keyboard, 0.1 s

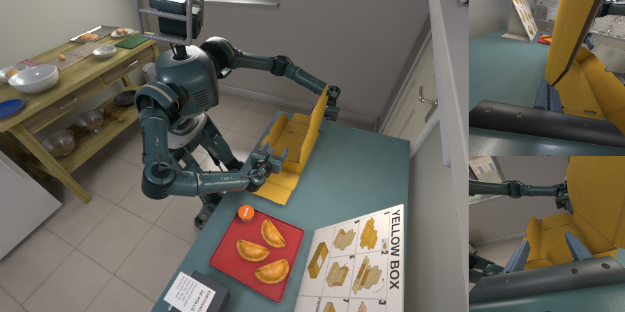R 117 655 646, 47 17 87, 88 -1 -47, 70. L 320 690 785, -45 27 -85, -88 4 48, 2. Base. Camera 755, -5 73 68, 100 7 0

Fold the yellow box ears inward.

R> f8 L> x1
